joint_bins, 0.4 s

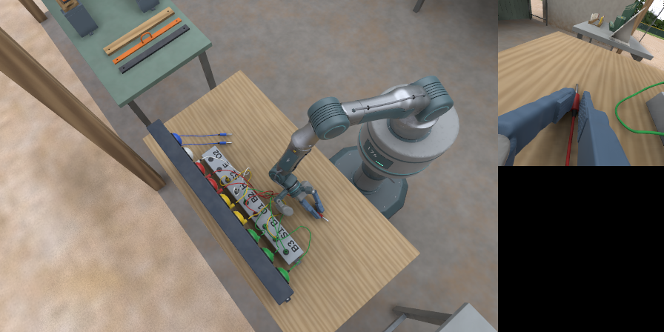R joints 20 67 93 -123 -72 -162, 527 33 19, -10 88 -47, 99 11 1, 11. Torso joints 232. Base. Camera 836 157 1382, -15 -33 -93, -78 61 -9

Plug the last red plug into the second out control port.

131 98 144 124 128 161 1 128 128 128 128
